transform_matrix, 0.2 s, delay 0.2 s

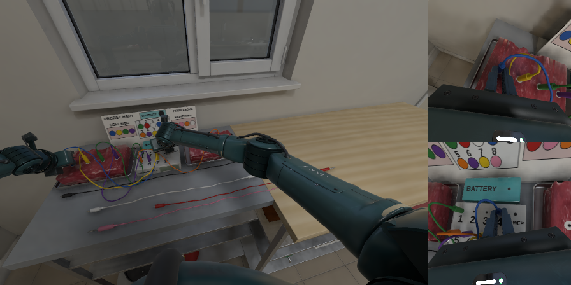R 673 58 62, 62 17 -76, 26 -97 0, 11. L 658 416 73, 69 11 -72, 17 -99 1, 11. Base. Head -14 39. Camera 112 -21 514, 75 -19 -63, -25 -97 0
right matrix: 0.738 0.259 0.624 0.673 0.197 -0.966 0.169 0.058 0.646 -0.002 -0.763 0.062; gripper: 0.011
left matrix: 0.706 0.169 0.688 0.658 0.128 -0.986 0.112 0.416 0.697 0.009 -0.717 0.073; gripper: 0.011
base: 0.000 0.000 0.000
head: -0.249 0.679

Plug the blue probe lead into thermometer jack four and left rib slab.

right matrix: 0.739 0.251 0.625 0.673 0.190 -0.968 0.164 0.057 0.646 -0.002 -0.763 0.063; gripper: 0.026
left matrix: 0.706 0.169 0.688 0.658 0.128 -0.986 0.112 0.416 0.697 0.009 -0.717 0.074; gripper: 0.026
